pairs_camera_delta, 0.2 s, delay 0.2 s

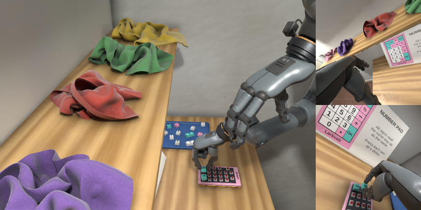R 155 203 1008, 3 88 47, -93 -15 33, 3, tips 17 32 124, 25 59 125, 6 44 72, -13 40 64. L 190 34 564, 3 88 47, 95 -17 27, 96, tips 17 13 122, 29 -106 123, 6 -107 125, -18 -107 121. Camera 715, -3 -88 -47

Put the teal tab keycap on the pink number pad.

R: position x=+1 y=+10 z=+5 rotation rx=+0.0 ry=+0.1 rz=+0.0 grip=-2 thumb thumb_x=+0 thumb_y=+1 thumb_z=-1 index index_x=+0 index_y=-2 index_z=+0 middle middle_x=+0 middle_y=+0 middle_z=+0 ring ring_x=+0 ring_y=+0 ring_z=+0 | L: position x=+0 y=+0 z=+0 rotation rx=+0.0 ry=-0.1 rz=+0.0
